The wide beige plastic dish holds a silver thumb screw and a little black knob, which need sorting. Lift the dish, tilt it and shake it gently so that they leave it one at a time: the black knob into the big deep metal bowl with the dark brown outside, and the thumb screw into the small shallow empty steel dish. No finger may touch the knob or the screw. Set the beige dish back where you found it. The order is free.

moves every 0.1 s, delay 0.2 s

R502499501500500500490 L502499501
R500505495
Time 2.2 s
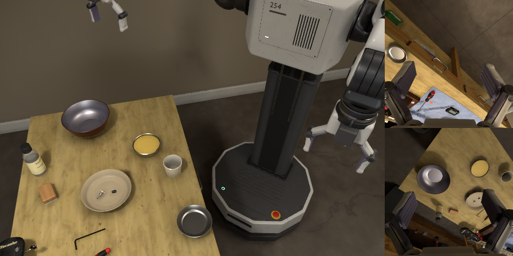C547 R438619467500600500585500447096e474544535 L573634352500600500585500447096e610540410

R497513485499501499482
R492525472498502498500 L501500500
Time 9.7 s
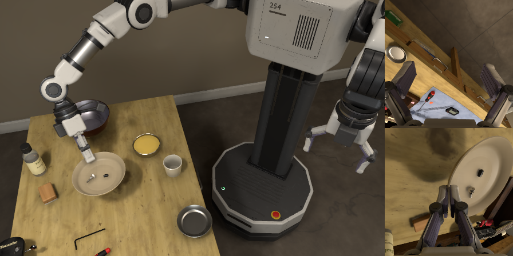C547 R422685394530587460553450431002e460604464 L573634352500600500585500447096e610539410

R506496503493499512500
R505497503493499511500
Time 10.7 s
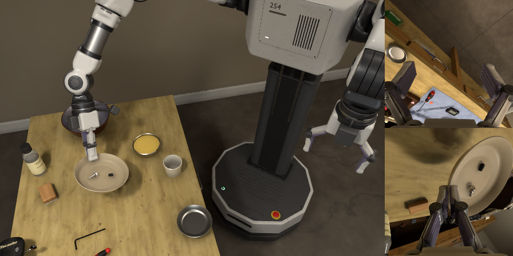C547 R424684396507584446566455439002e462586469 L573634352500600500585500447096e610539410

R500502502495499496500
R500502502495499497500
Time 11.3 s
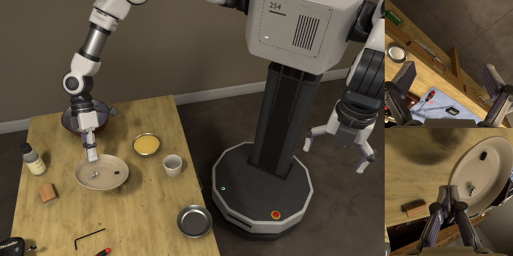C547 R424686396512579439565447445002e459590471 L573634352500600500585500447096e610539410

R506499505499500501500
R501498499
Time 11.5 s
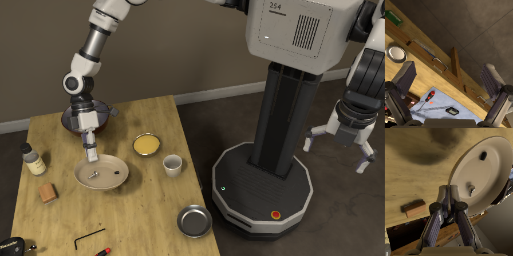C547 R424686396512577438564446446002e459590471 L573634352500600500585500447096e610539410

R496498494
R500499498499500500500
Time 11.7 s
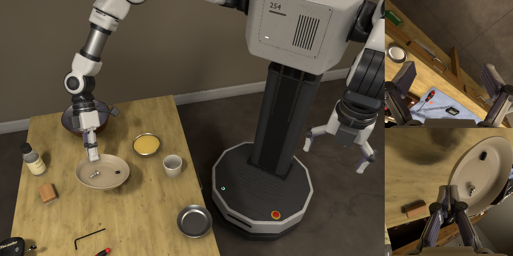C547 R424686397512577438564446446002e458589472 L573634352500600500585500447096e610539410

R506499506
R503498504498500501500
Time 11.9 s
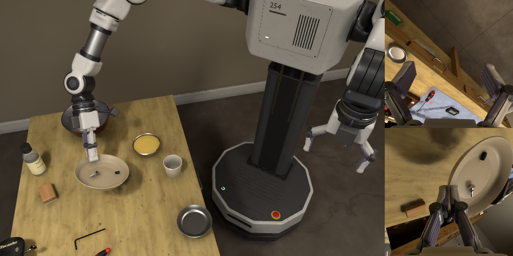C547 R424686396512577438565446446002e459590471 L573634352500600500585500447096e610539410

R497497496
R500499498
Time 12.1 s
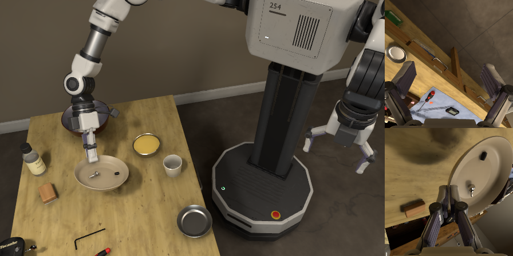C547 R424687396511577437565446446002e458590472 L573634352500600500585500447096e610539410

R506499505499500501500
R504499503
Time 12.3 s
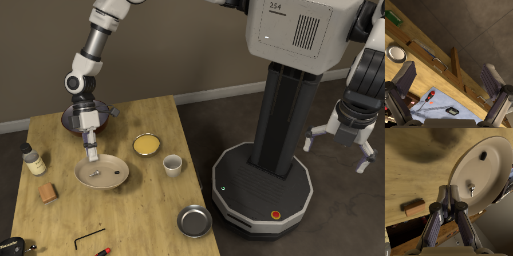C547 R424686396511576436565446447002e458590472 L573634352500600500585500447096e610539410

R497498496
R500499499499500500500
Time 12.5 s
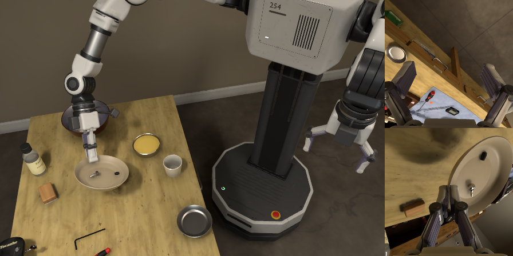C547 R424687396511576436565446447002e458590472 L573634352500600500585500447096e610539410

R506499506
R504498504
